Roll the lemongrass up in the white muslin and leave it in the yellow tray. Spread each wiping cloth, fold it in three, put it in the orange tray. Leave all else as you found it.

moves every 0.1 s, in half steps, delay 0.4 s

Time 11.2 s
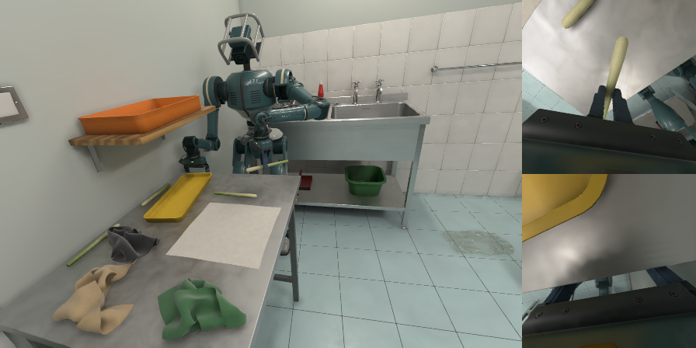C525 R399642549500600501404500527110e409613618 L492608497500600500459501591015e560557529

L519482519500466500500
L519484519500466500500
L519486519502466499500
L518486517500466500500
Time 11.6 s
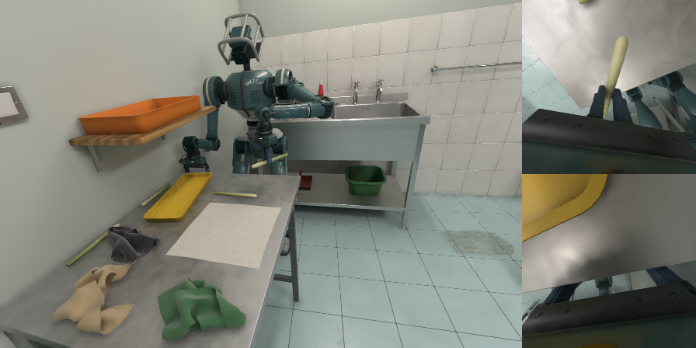C525 R399642549500600501404500527110e409613618 L496604501500600500437500577015e565557531

L518488515500466500500
L518492515500466500500
L515494514502466499500
L515496514502466499500
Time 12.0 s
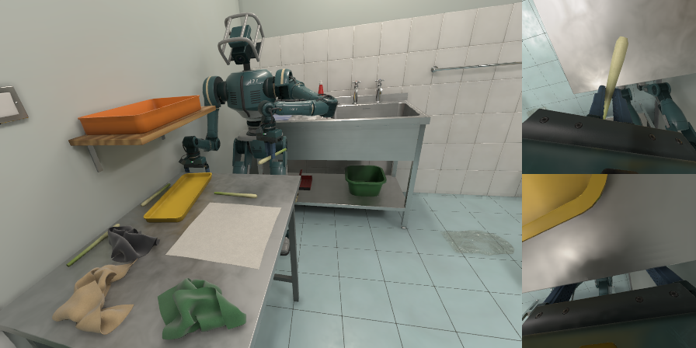C525 R399642549500600501404500527110e409613618 L500601505500600500419500559015e569556534

L517496513500468500500e520490510
L517496513500468500500
L517496511500468500500
L514498510500470500500
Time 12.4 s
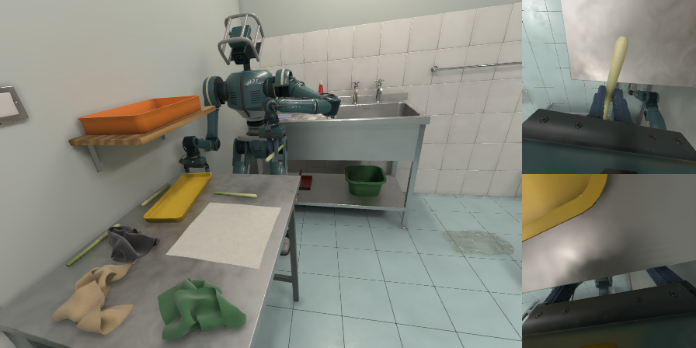C525 R399642549500600501404500527110e409613618 L503599509500600501407500536015e572556536

L514498510500474500500
L512496511500478500500
L509496508500480500500
L508498506500482500500
